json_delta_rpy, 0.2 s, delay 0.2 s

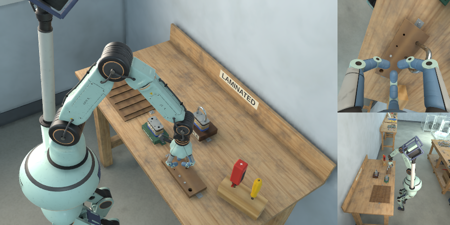R 382 -172 85, 0 0 -100, 97 24 0, 18, tips 0 -17 132, 15 9 132, -15 9 132. Base. Camera -16 -995 1317, 26 65 -71, 94 -33 5

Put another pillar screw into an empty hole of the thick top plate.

{"arm": {"position": {"x": -0.2, "y": -2.8, "z": -20.7}}}
